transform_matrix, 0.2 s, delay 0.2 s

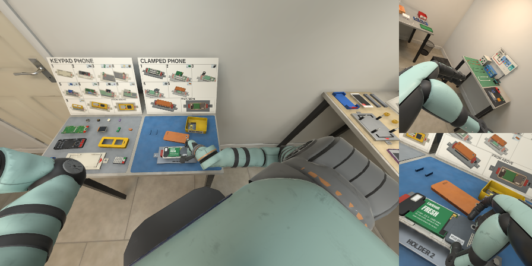R 354 -138 884, 23 40 -89, 89 -46 2, 28, tips 14 13 92, 13 69 92, 5 38 53. L 354 490 1366, 74 66 -17, 68 -70 21, 81, tips 13 10 103, 18 -89 104, 3 -89 105. Base. Head -31 53. Camera 76 -39 1459, 48 -31 -82, -51 -86 2
right matrix: 0.405 0.886 0.225 0.354 0.791 -0.463 0.401 -0.138 0.459 0.016 -0.888 0.884; gripper: 0.028; thumb: 0.014 0.013 0.092; index: 0.013 0.069 0.092; middle: 0.005 0.038 0.053
left matrix: -0.020 0.677 0.736 0.354 0.271 -0.705 0.656 0.490 0.962 0.213 -0.170 1.366; gripper: 0.081; thumb: 0.013 0.010 0.103; index: 0.018 -0.089 0.104; middle: 0.003 -0.089 0.105
base: 0.000 0.000 0.000
head: -0.538 0.924

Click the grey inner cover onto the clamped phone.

right matrix: 0.405 0.886 0.226 0.354 0.791 -0.463 0.400 -0.138 0.459 0.017 -0.888 0.885; gripper: 0.035; thumb: 0.014 0.007 0.095; index: 0.014 0.072 0.096; middle: 0.005 0.038 0.056
left matrix: -0.020 0.677 0.736 0.354 0.272 -0.705 0.655 0.490 0.962 0.213 -0.170 1.366
